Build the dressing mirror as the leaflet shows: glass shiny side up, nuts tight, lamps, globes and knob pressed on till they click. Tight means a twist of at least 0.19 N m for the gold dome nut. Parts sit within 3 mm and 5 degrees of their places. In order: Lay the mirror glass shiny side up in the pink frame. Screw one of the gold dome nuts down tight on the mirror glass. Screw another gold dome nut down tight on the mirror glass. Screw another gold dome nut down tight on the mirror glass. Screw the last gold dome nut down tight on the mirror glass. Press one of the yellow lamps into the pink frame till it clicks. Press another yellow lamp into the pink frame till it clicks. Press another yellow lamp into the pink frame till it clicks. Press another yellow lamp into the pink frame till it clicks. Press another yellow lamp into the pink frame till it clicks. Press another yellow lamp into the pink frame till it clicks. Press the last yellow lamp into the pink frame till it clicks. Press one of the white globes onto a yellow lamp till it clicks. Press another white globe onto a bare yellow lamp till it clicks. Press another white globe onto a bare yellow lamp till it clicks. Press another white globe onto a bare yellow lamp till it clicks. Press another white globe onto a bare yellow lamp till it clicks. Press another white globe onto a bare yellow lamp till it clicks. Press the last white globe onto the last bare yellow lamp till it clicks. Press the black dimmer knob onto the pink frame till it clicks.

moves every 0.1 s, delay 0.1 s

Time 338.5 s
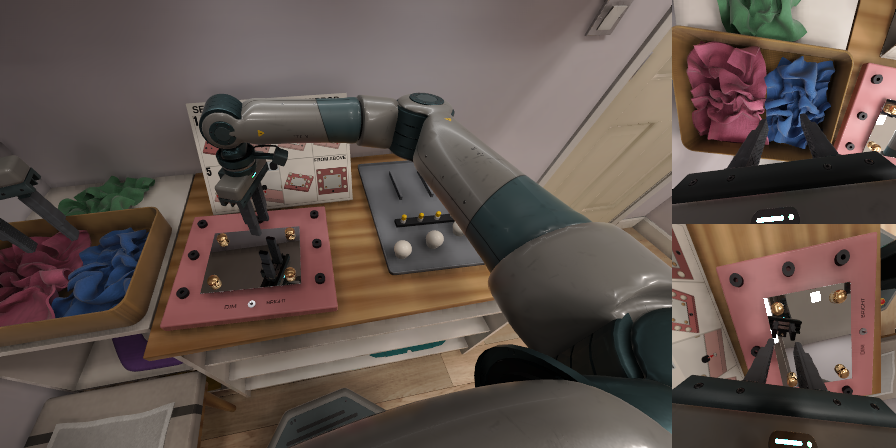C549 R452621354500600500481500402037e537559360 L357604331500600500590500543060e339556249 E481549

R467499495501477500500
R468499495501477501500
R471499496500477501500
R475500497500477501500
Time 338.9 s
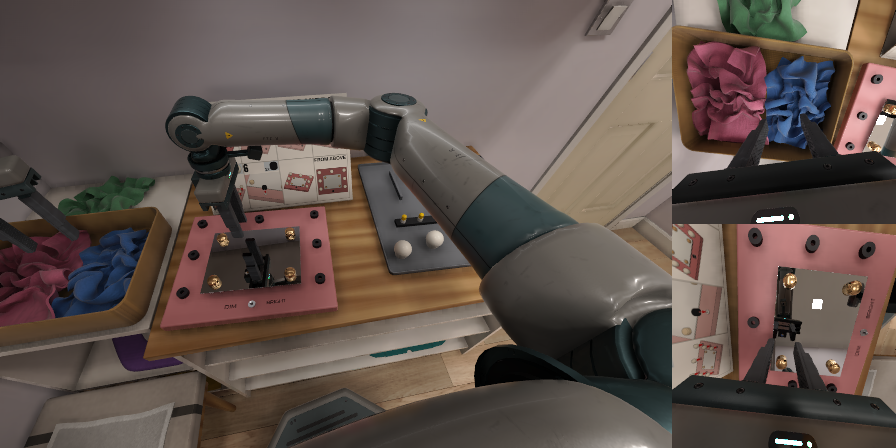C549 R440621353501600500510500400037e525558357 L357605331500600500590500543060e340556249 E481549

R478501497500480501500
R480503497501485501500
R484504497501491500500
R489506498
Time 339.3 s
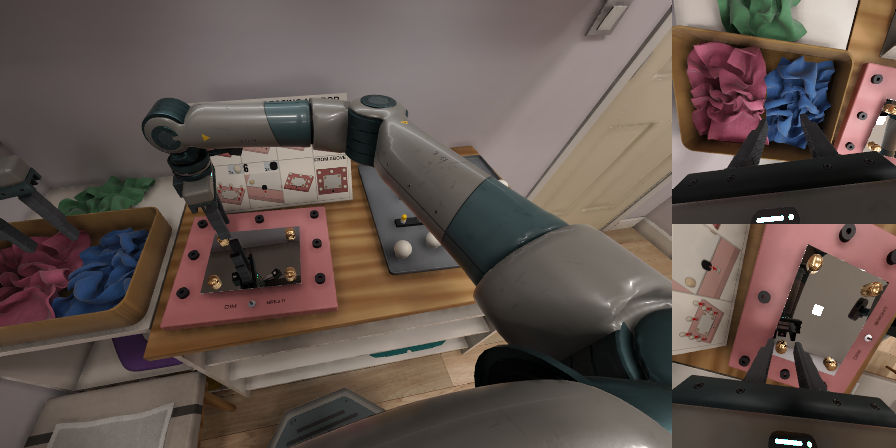C549 R431622352500600500534500406037e516557354 L357604331500600500590500543060e340556249 E481549

R494504499
R498502499500500501500
hold
hold
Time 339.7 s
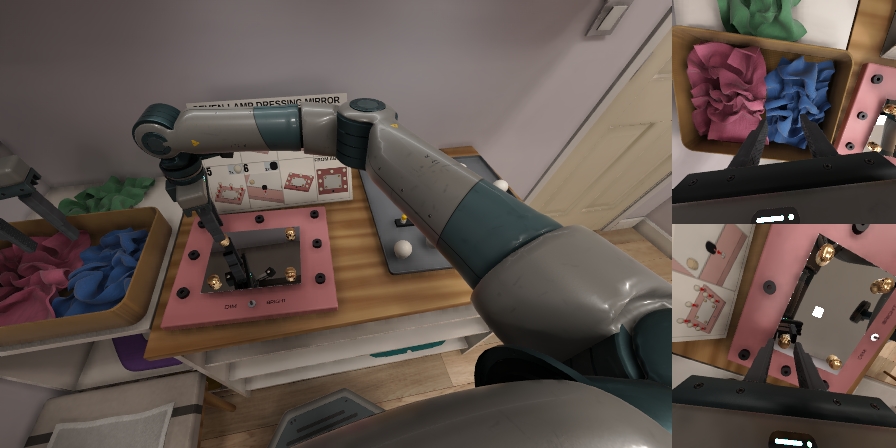C549 R428623352501600500537500407037e513558353 L357605331500600500590500543060e340556249 E481549

hold
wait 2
R502503499
R502507499
R502511499
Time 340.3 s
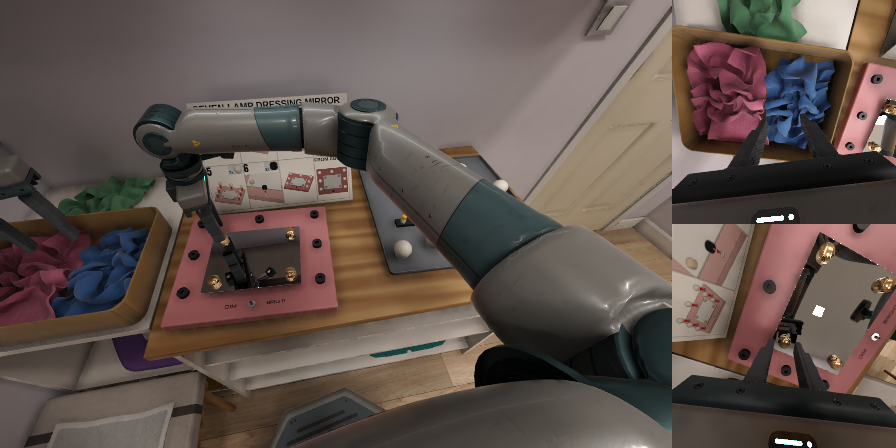C549 R428624352500600500537500407037e513558353 L357604331500600500590500543060e340556249 E481549

R502513499
R502512499
R502509499
hold
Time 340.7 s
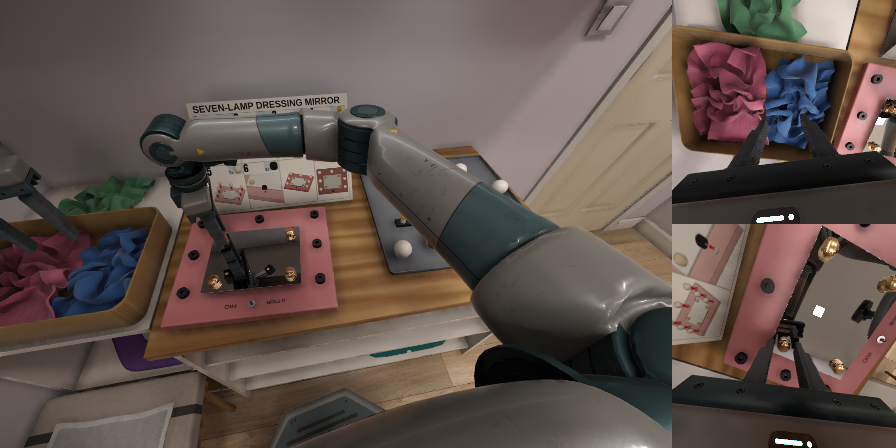C549 R428628352500600500537500407037e514561353 L357604331500600500590500543060e340556249 E481549

hold
hold
R501499500500499500463
hold
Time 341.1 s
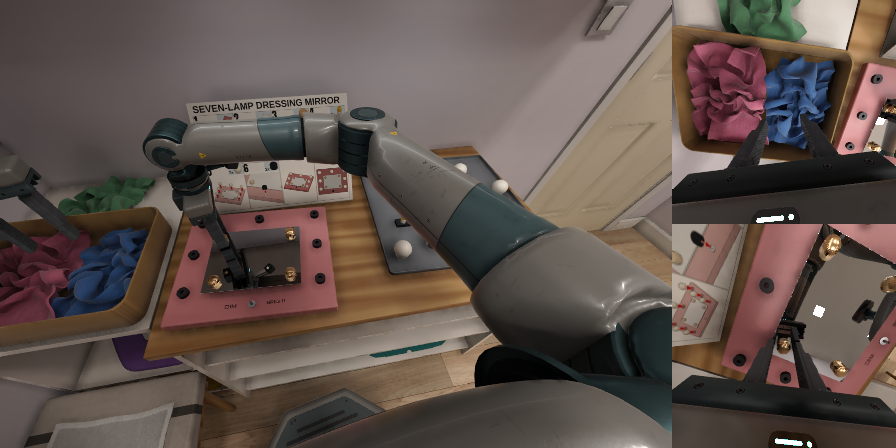C549 R428629352500600500537500407037e514562353 L357604331500600500590500543060e340556249 E481549

hold
R501499499500500500500
R501499499500513500500
R501499499500535500500
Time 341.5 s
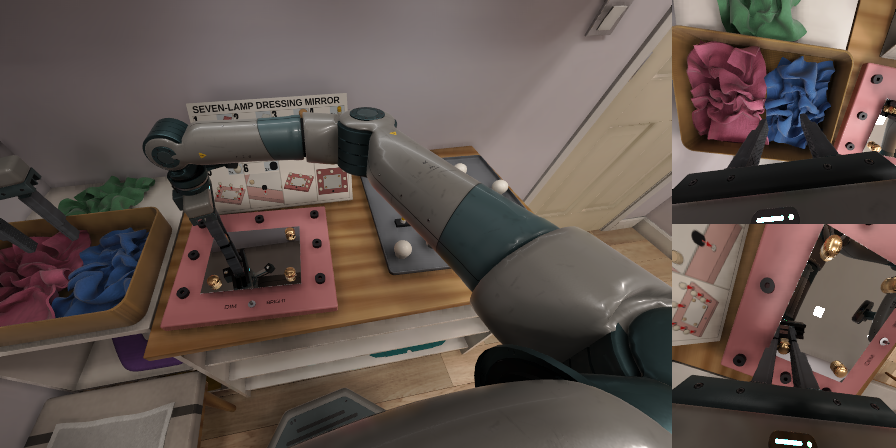C549 R428629352500600500537500407024e514562353 L357604331500600500590500543060e340556249 E481549

R501499499500554500500
R501499499500565500500
R501499499500568500500
R502499499500569500500
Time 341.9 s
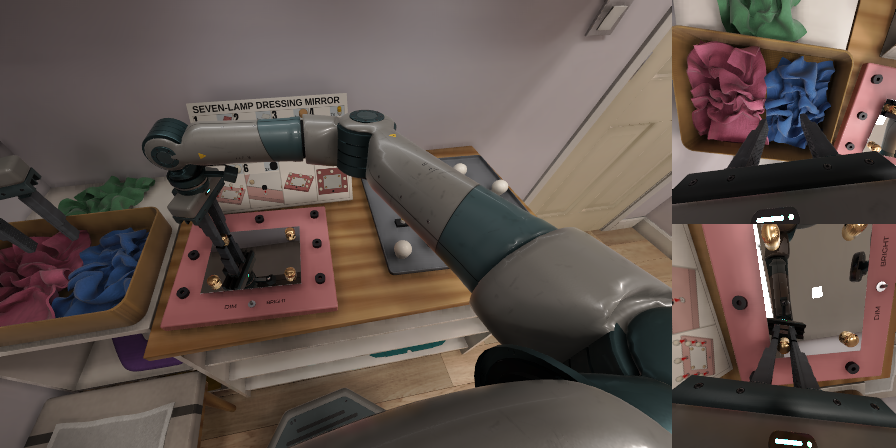C549 R428629352500600500476500403025e513563353 L357604331500600500590500543060e340556249 E481549

R502499499500560500500
R501499500500543500500
R501499500500525500500
hold
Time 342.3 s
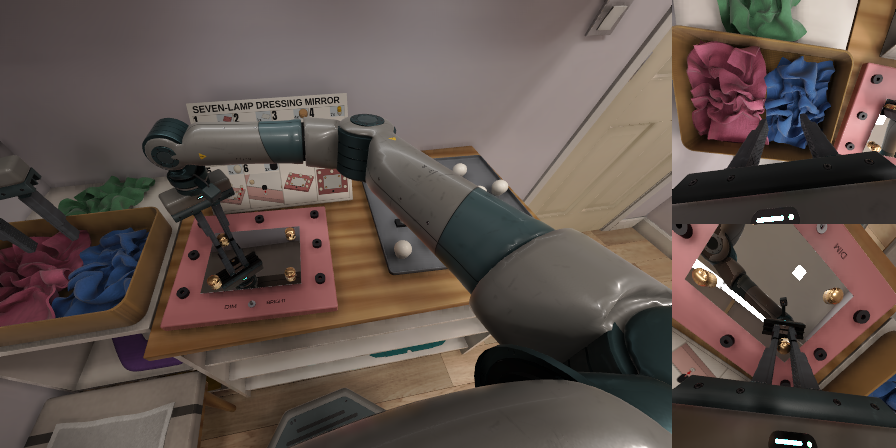C549 R428629351500600500422500438024e513564352 L357604331500600500590500543060e340556250 E481549

hold
hold
hold
R502499500500501500514
R502499500500501500513
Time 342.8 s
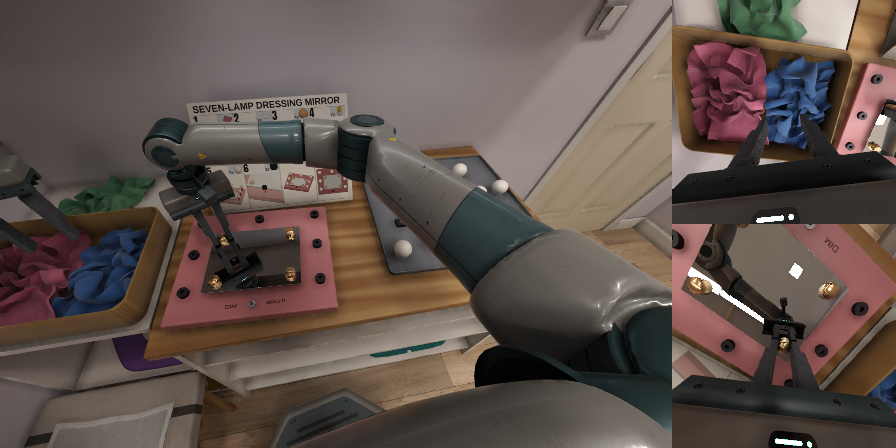C549 R428629352500600500418500442024e513564352 L357604331500600500590500543060e340556250 E481549

hold
hold
hold
hold
R501491499
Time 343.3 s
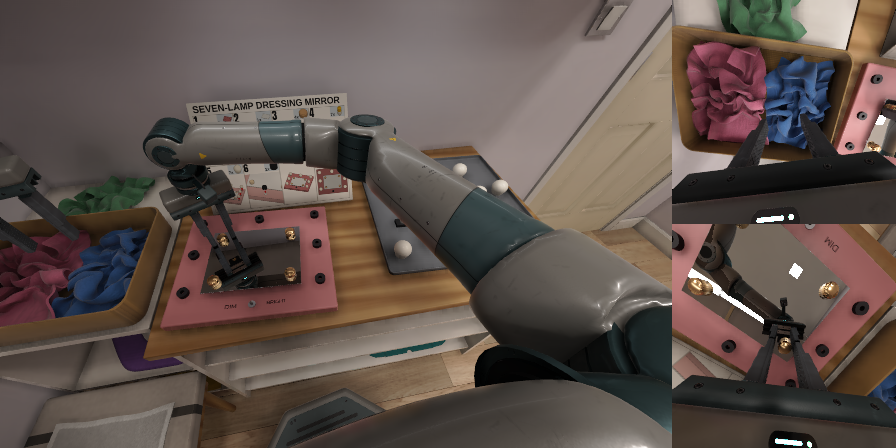C549 R428630352500600500418500443037e514564352 L357604331500600500590500543060e340556249 E481549

R502482499
R506470500
R512465501501498500500
R518471502500491500500
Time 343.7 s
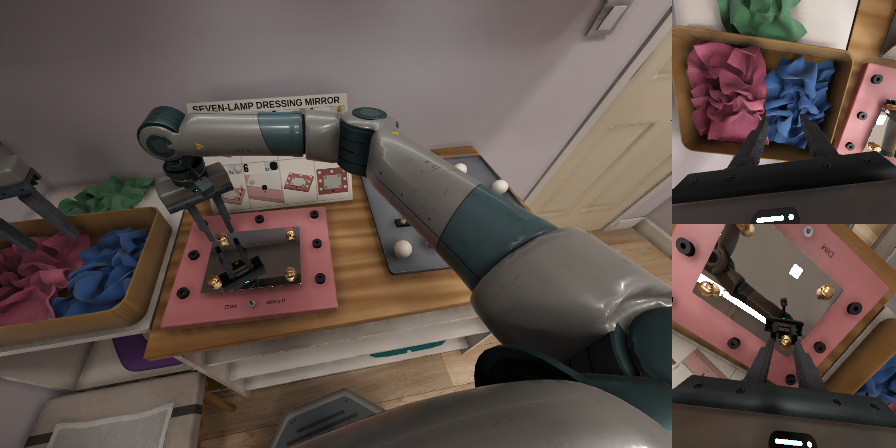C549 R429623352500600500418500443037e514562353 L357605331500600500590500543060e340556249 E481549

R523483503500484500500
R528494504500479500500
R533498505500477500492
R536499506500477500500
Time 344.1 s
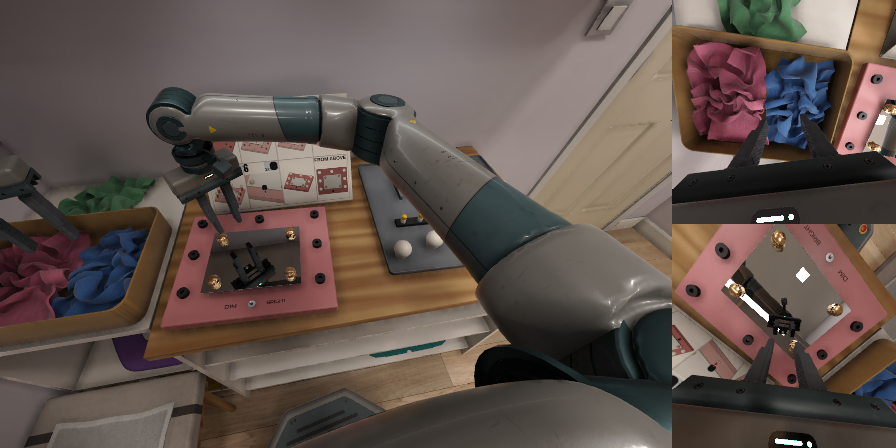C549 R437617353500600501430500428036e521558356 L357604331500600500590500543060e340556249 E481549

R538499506499477500500
R538499506499477500500
R538499506500477500500
R538499506500476500500
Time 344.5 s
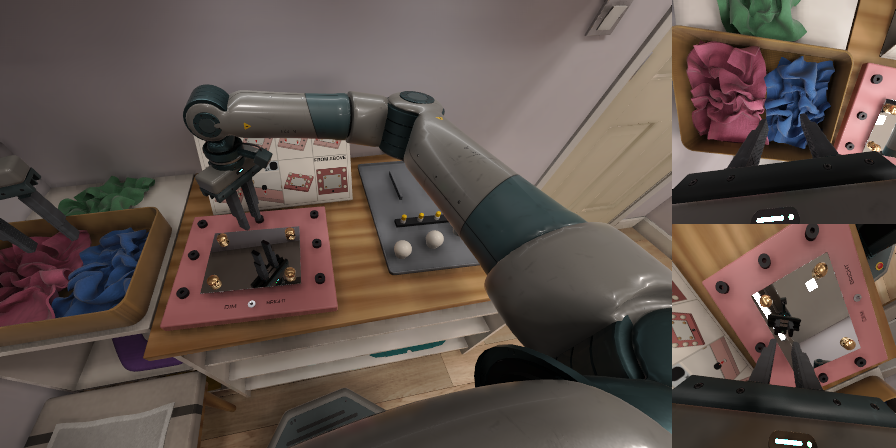C549 R450617355499600500453500412029e533558359 L357604331500600500590500543060e339556249 E481549

R538499505500476499500
R538499505500477499500
R538499506500477499500
R538499506500477500500
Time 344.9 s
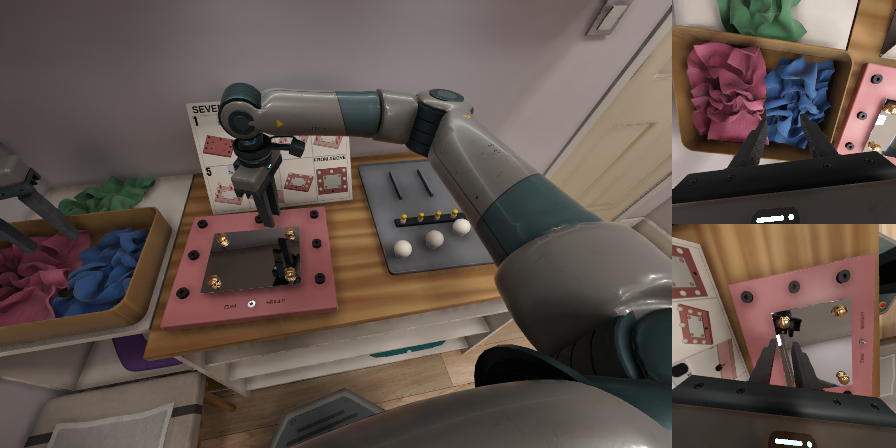C549 R463617357500600501481501402029e546558361 L357604331500600500590500543060e339556249 E481549

R538499506499477500500
R538500506499477500500
R538500506500477499500
R537499506500477499500
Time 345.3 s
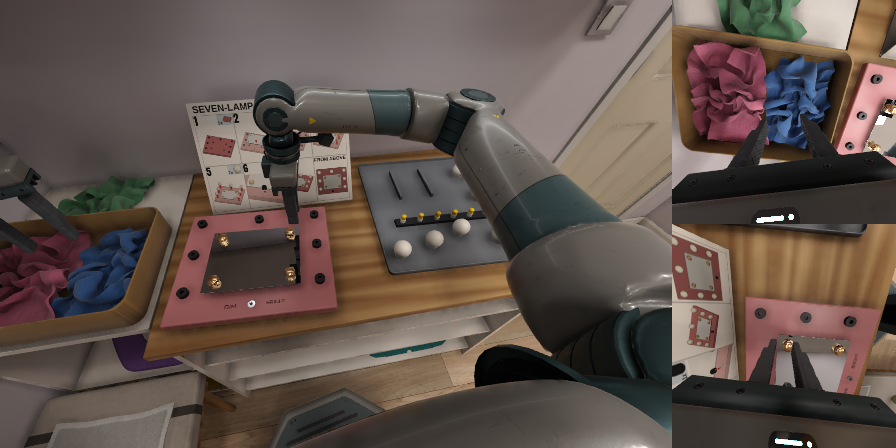C549 R476617360499600500509500400029e559558361 L357604331500600500590500543060e339556249 E481549

R537499506500477500500
R538499506500477500500
R538500506500476500500
R538499506500476499500
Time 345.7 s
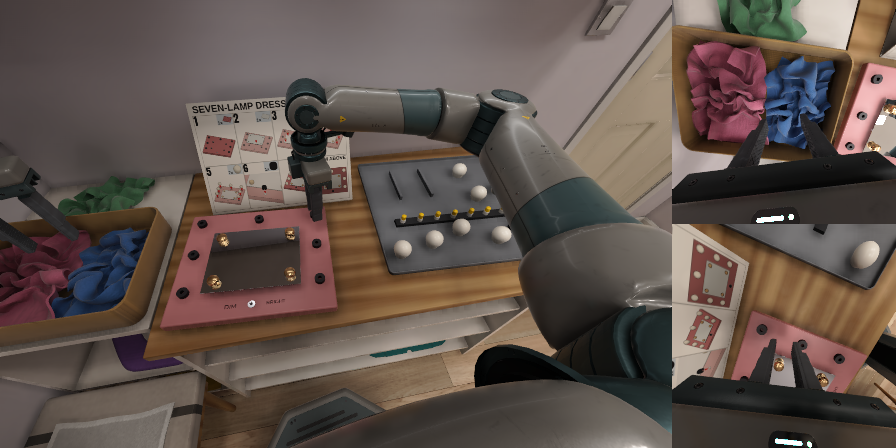C549 R489617362499600500537501407029e572557360 L357604331500600500590500543060e339556249 E481549

R538499506500477499500
R538499506500477500500
R538499505500477500500
R538499505500477500500
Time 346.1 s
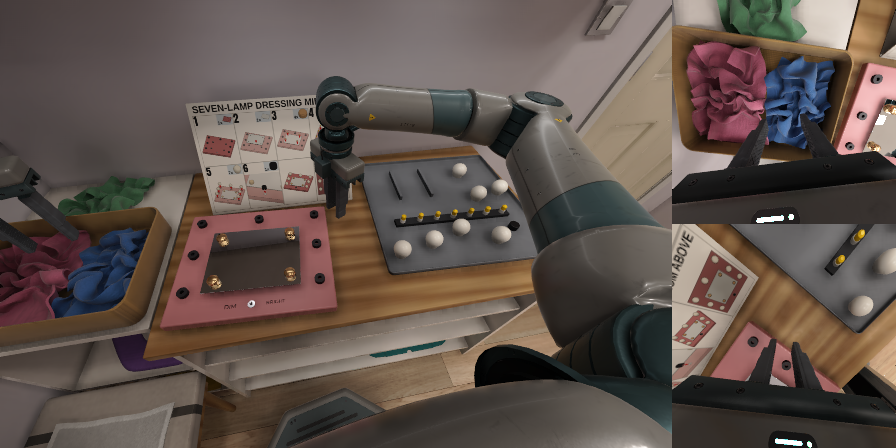C549 R502617364500600500562501422029e585557357 L357604331500600500590500543060e339556249 E481549

R538499506500477499500
R537500506500477499500
R537500506500477499500
R535500505500477500500
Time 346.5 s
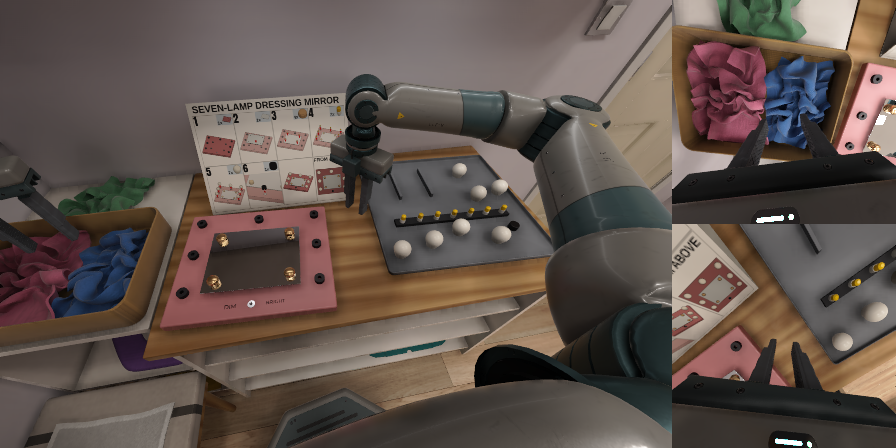C549 R514617366500600501582500442029e597557353 L357604331500600500590500543060e339556249 E481549

R534500505500476500500
R531500505500476500500
R528500504500477500500
R525501504500477499500
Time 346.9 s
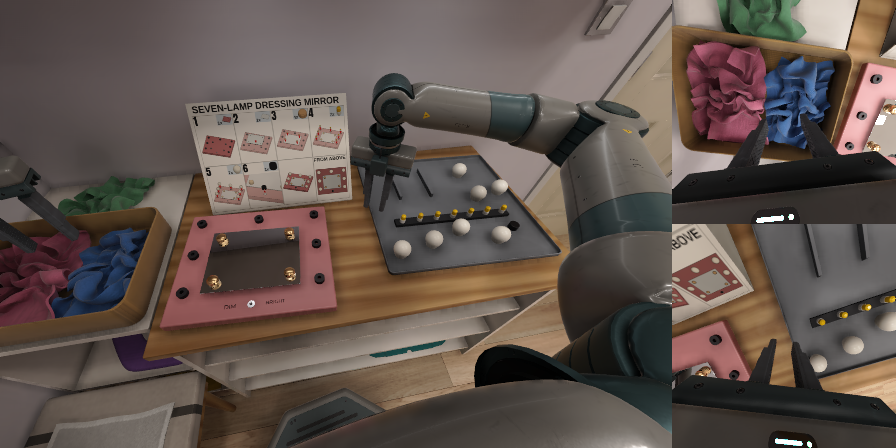C549 R526618368499600500595501468029e607557348 L357604331500600500590500543060e339556249 E481549

R523501503500477499500
R522502503500477500500
R522502503500477500500
R525504503500481500500
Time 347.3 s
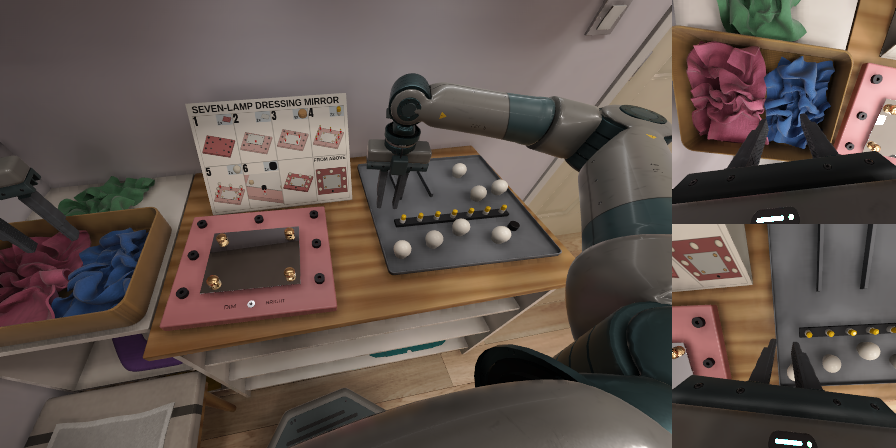C549 R534618370500600500600500496029e614557343 L357604331500600500590500543060e339556249 E481549

R528507504500486500500
R530512505500492500500
R529515505
R521516503e512502490
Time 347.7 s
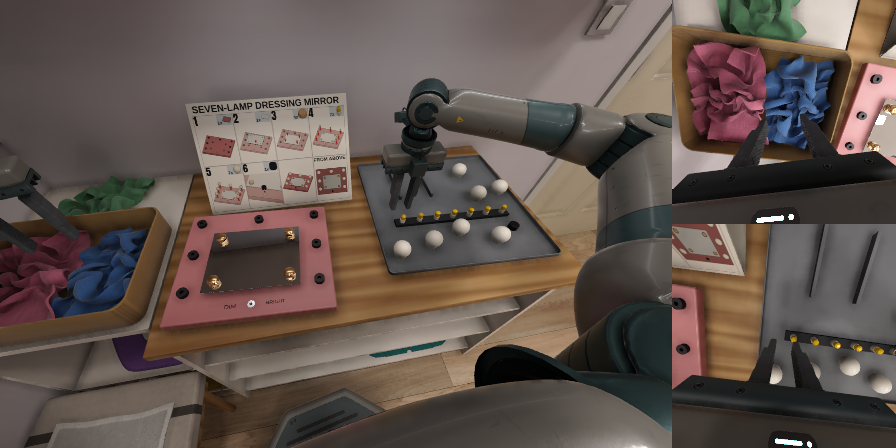C549 R543622372499600500599501512029e621558338 L357604331500600500590500543060e339556249 E481549

R512513501
R505508500
hold
hold
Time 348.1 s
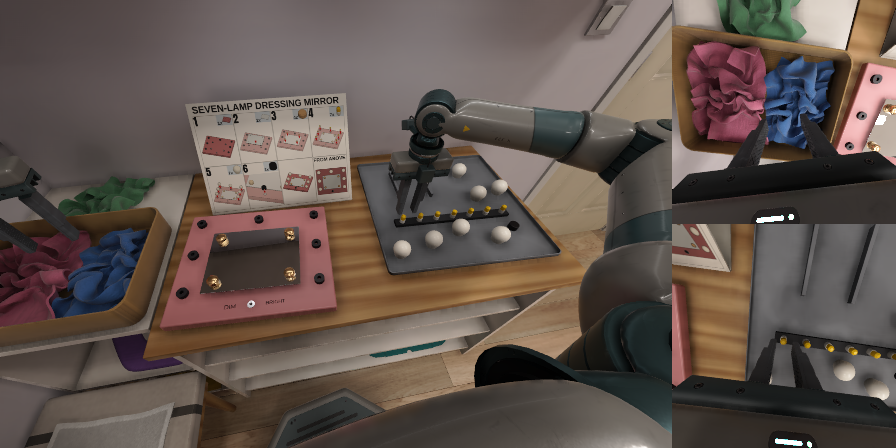C549 R548626372500600500599500513029e624558335 L357605331500600500590500543060e339556249 E481549

R500499499
hold
hold
hold
R499499499
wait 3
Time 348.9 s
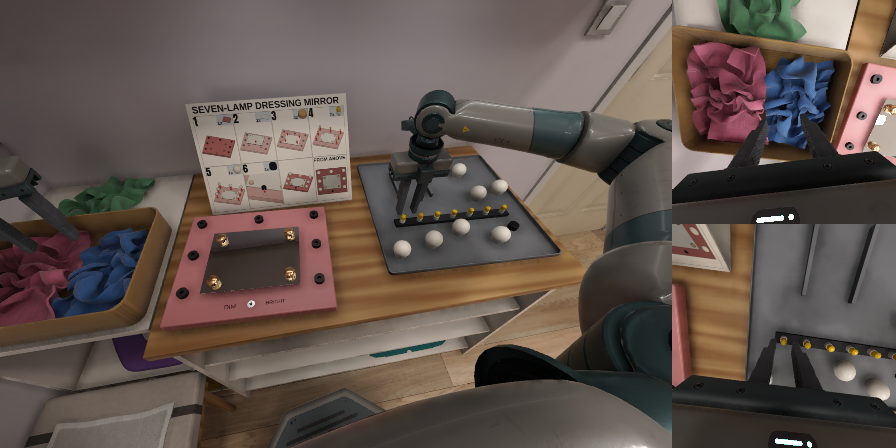C549 R547626372500600500599500513029e624559335 L357605331500600500590500543060e339556249 E481549

R500499499
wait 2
R500505499
R500512499
R500520499
R500524499
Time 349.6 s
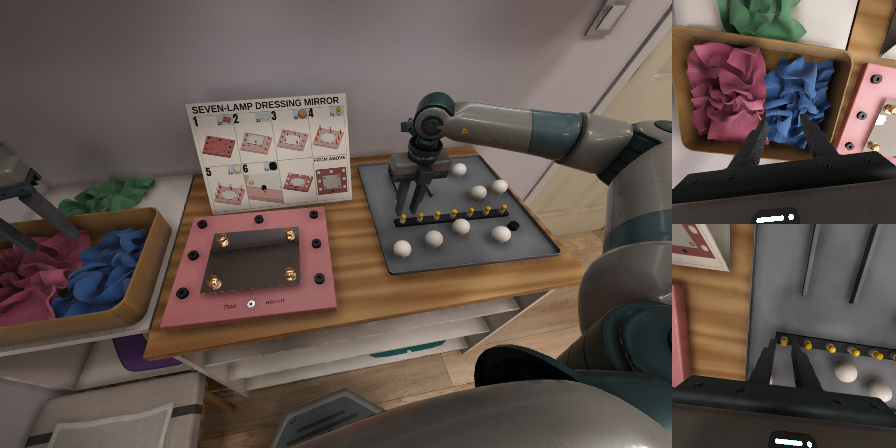C549 R547628372500600500599500513029e624559335 L357605331500600500590500543060e339556250 E481549

R500521499
R500515499
R501507499
hold
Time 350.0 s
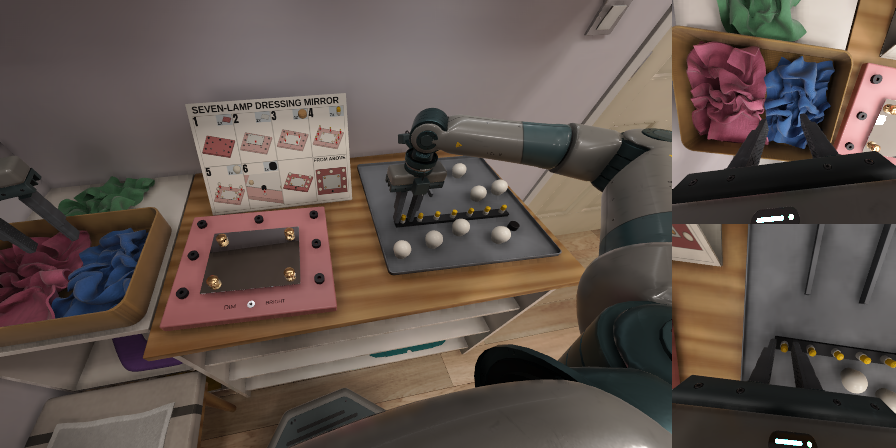C549 R547635372500600500599500513029e624562335 L357605331500600500590500543060e339556249 E481549

hold
R500499500500500500471
hold
hold
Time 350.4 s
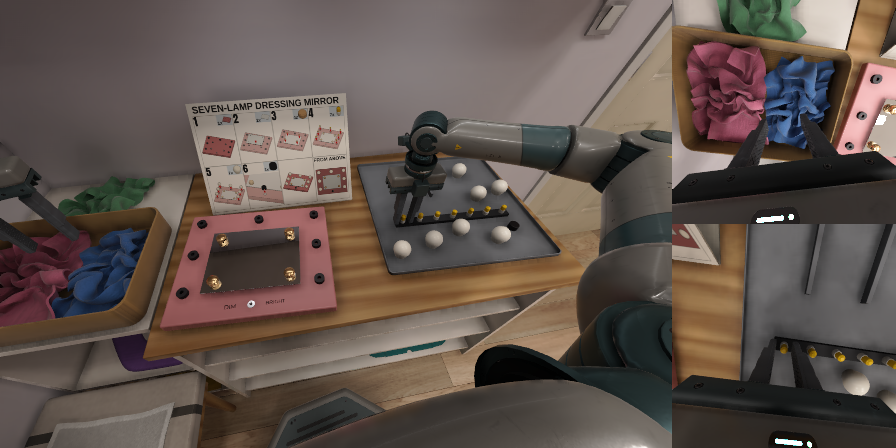C549 R547636372500600500599500513017e624563335 L357605331500600500590500543060e339556249 E481549

R500499499
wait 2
R500492499
R500483499
R497467498
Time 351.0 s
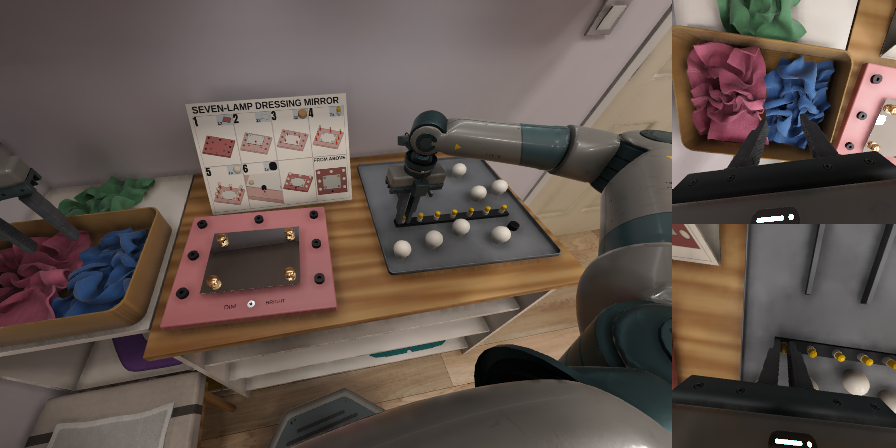C549 R547636372500600500599500513013e624563335 L357605331500600500590500543060e339556249 E481549

R491456494
R476458488
R460468481e471489523
R448482477e460494529
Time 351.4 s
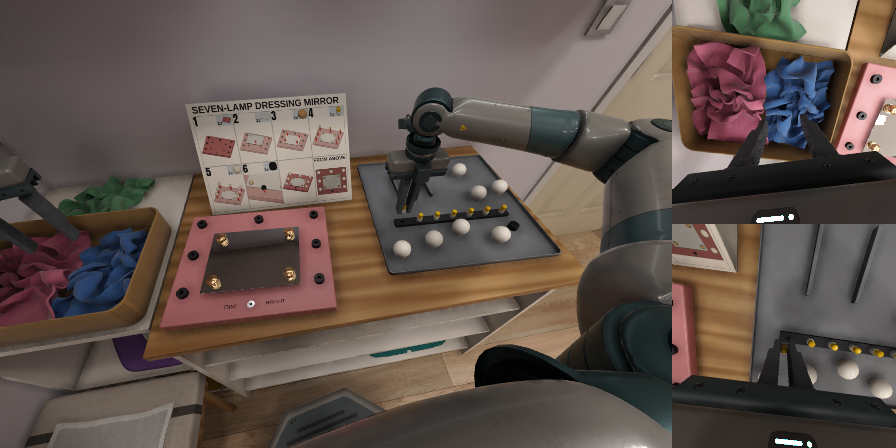C549 R544623371499600500599501512013e622558337 L357604331500600500590500543060e339556250 E481549

R442492474
R441498473
R440499472
R440499473
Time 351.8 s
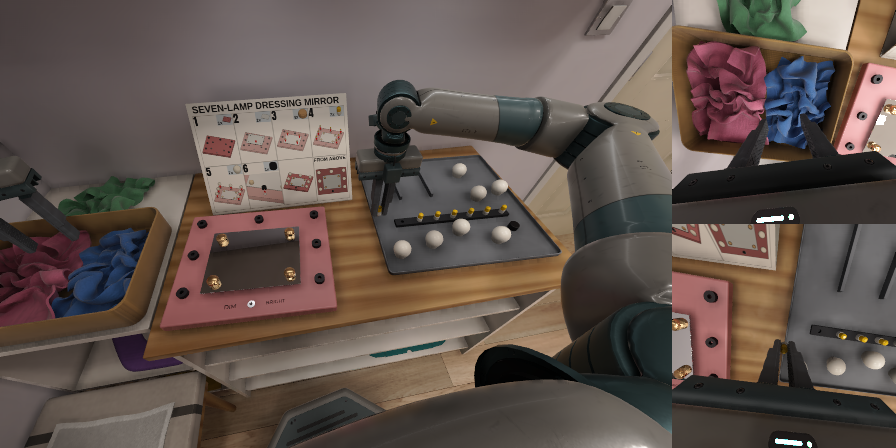C549 R525619363500600500599500513013e608557347 L357605331500600500590500543060e339556249 E481549

R440499473
R441499473e438501521
R441499473
R441499473
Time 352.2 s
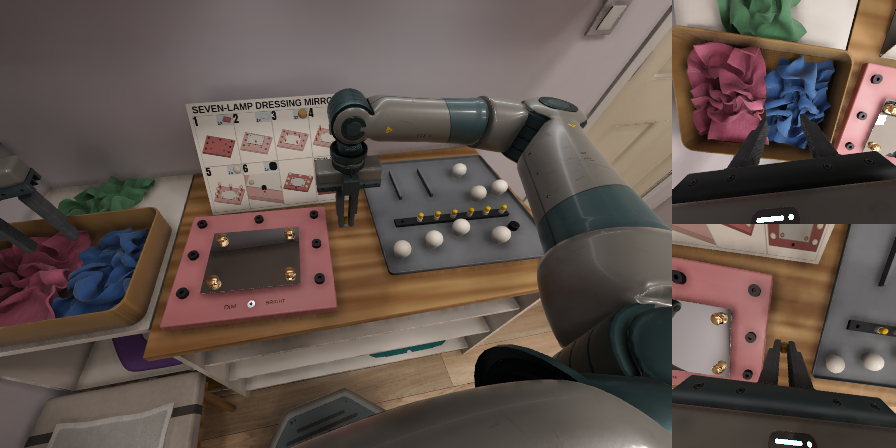C549 R503619354500600500599500513013e587559356 L357605331500600500590500543060e339556249 E481549

R441499473
R441500473
R441499473
R441499473
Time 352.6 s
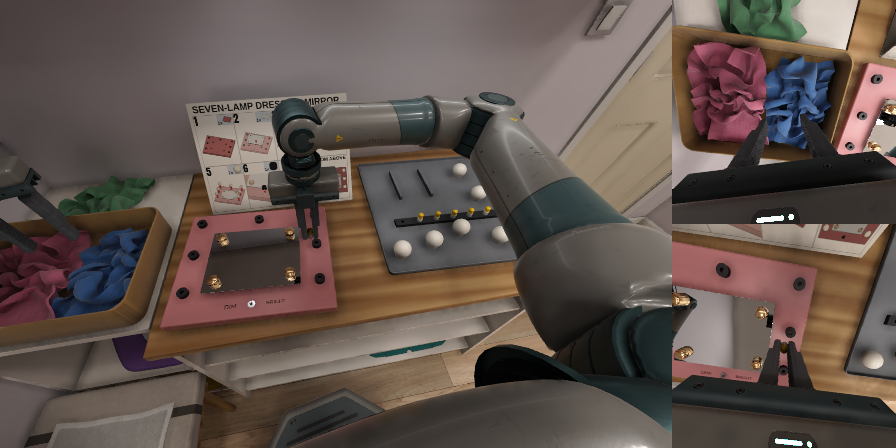C549 R482619345501600500599500513013e565559361 L357605331500600500590500543060e339556249 E481549

R441499473
R441499473
R441499473
R441499473
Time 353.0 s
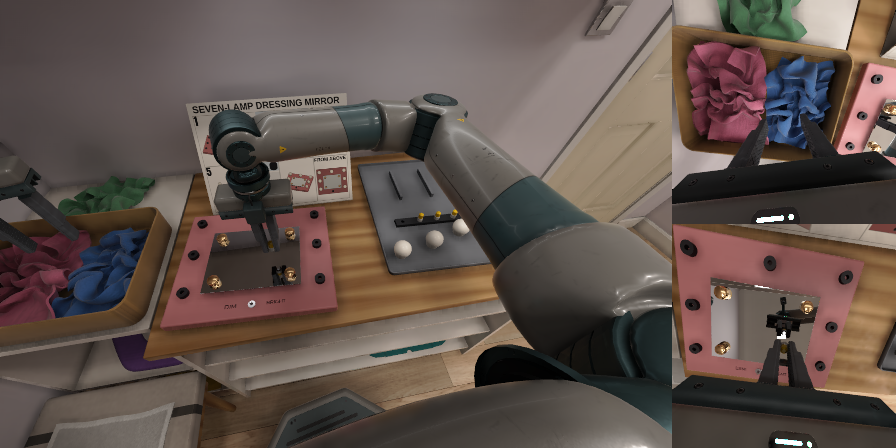C549 R461619336501600500599499513013e541559360 L357605331500600500590500543060e339556249 E481549

R441500473
R441500473
R442501473
R444503475
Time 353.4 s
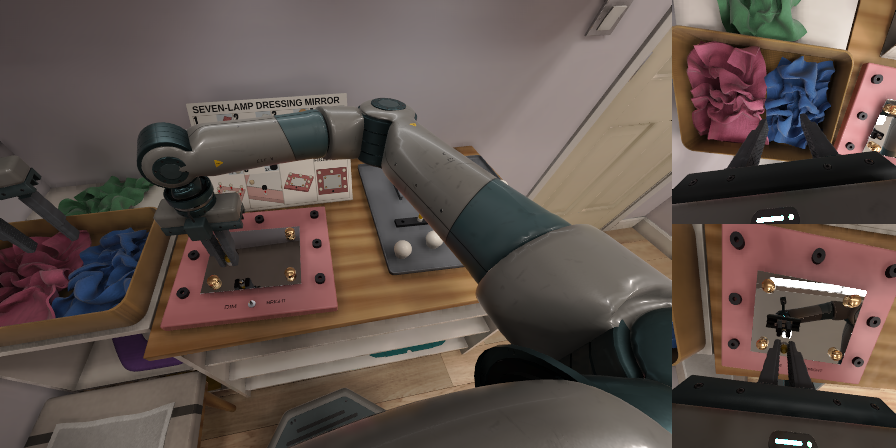C549 R440619327501600500599499513013e519559355 L357605331500600500590500543060e340556249 E481549

R448506476
R457509480
R467511485
R480511491
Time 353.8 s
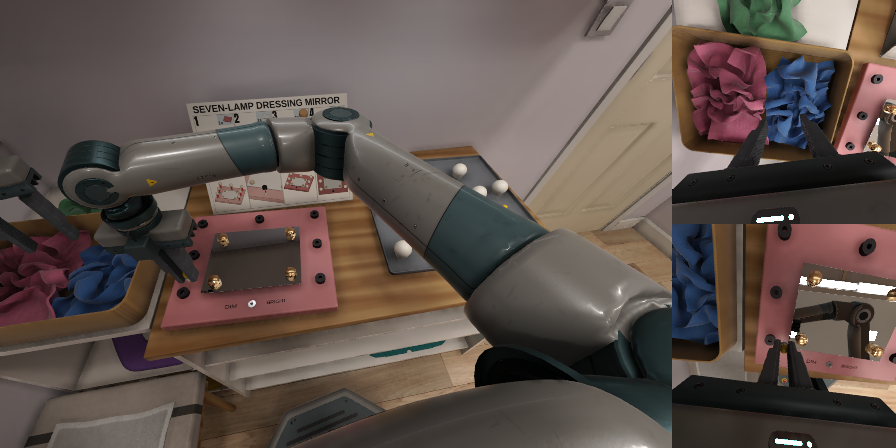C549 R421621318501600500599499513013e501559346 L357605331500600500590500543060e340556250 E481549

R489509495
R496506498
hold
R501500499
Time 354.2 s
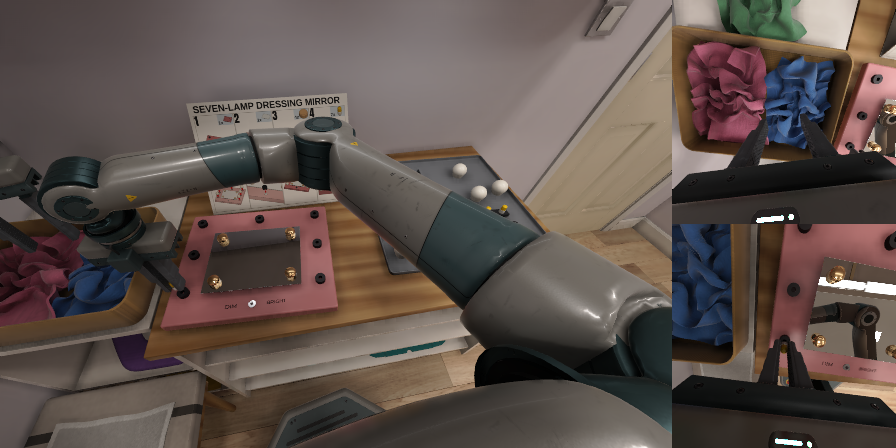C549 R415625316500600500599500513013e496561343 L358605331500600500590500543060e340556250 E481549

hold
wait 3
R502499500
R503499500
hold
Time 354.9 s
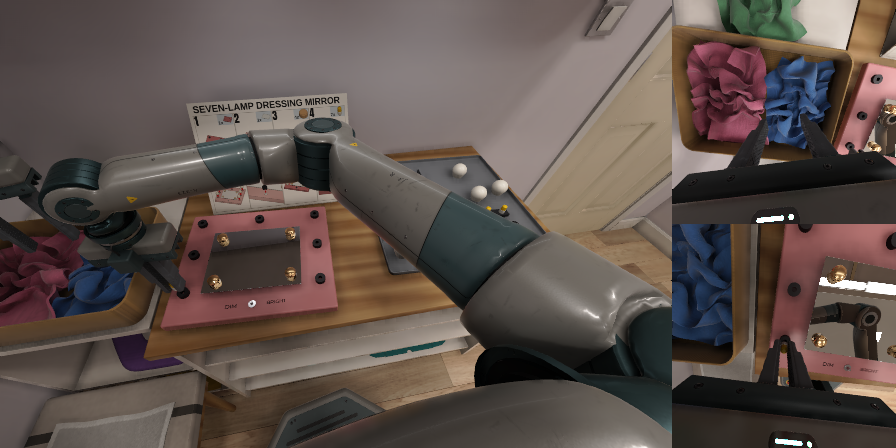C549 R415625316500600500599500513013e496561343 L358605331500600500590500543060e340556250 E481549

hold
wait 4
R501503499
R502507499
R502509499
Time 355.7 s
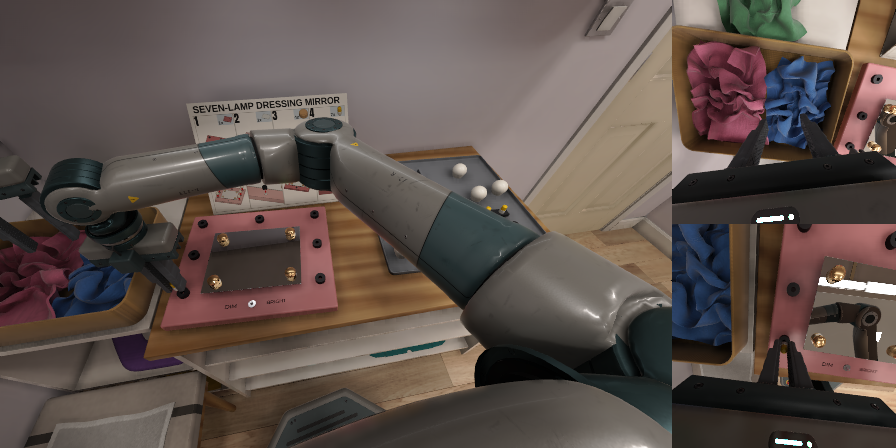C549 R415625316500600500599500513013e496561343 L358605331500600500590500543060e340556250 E481549

R502509499
R501508499
R501507500
R501506500
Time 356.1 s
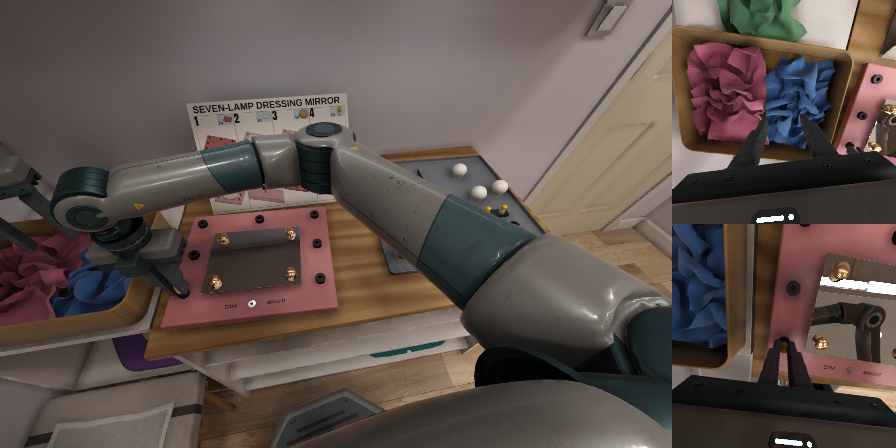C549 R415629316500600500599500513013e496563343 L358605331500600500590500543060e340556250 E481549

R501505500
hold
R501503499
hold
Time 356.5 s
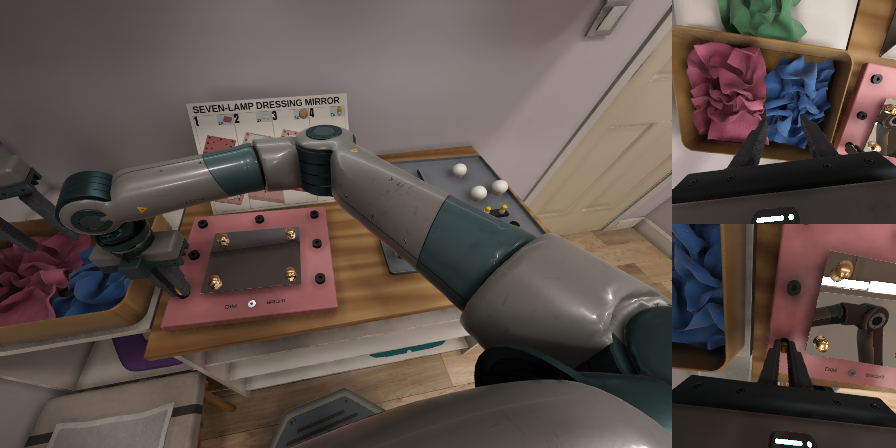C549 R415630316499600500599501513013e496564343 L357604331500600500590500543060e340556250 E481549

hold
R501500499
R501498499
R501497499
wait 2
R501497499500500500516
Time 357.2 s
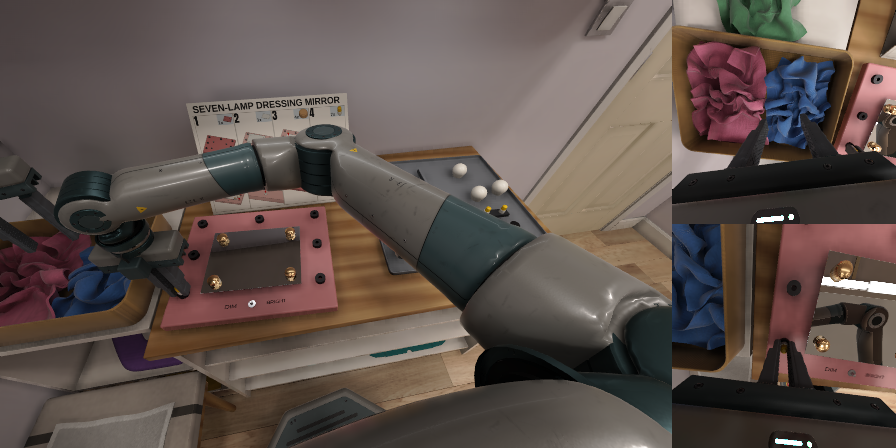C549 R415630316500600500599500513013e496564343 L358605331500600500590500543060e340556250 E481549

hold
hold
hold
hold
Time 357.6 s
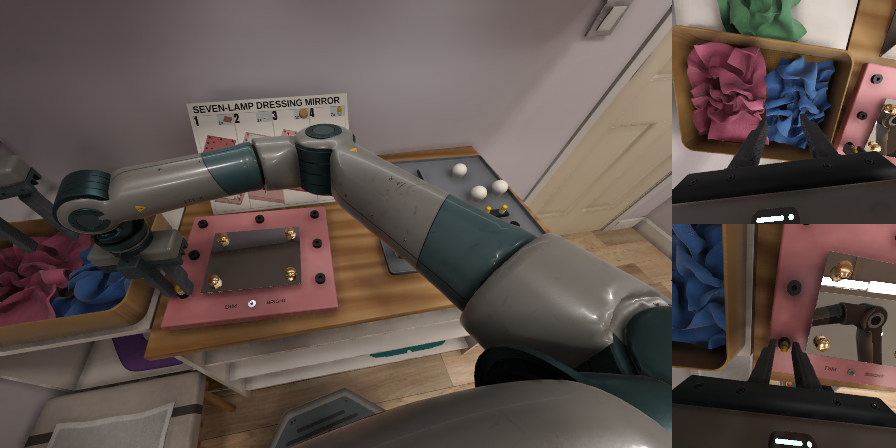C549 R415630316500600500599500513029e496564343 L357605331500600500590500543060e340556250 E481549

hold
R502491499
R503481500
R511469504
R522463508
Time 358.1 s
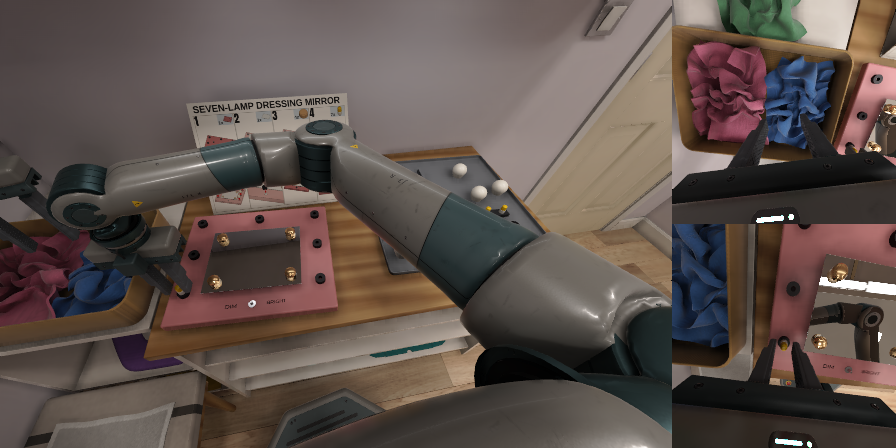C549 R416626316500600500599500513029e496562343 L358605331500600500590500543060e340556250 E481549

R539471515
R554484520
R563495525
R566498526
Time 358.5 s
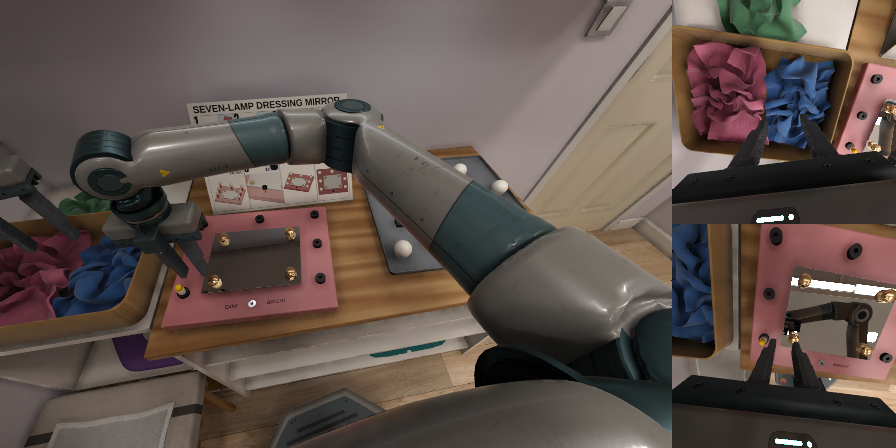C549 R429617322499600500599501513029e507557350 L358605331500600500590500543060e340556250 E481549

R566499525
R565500525
R565500525
R566500525
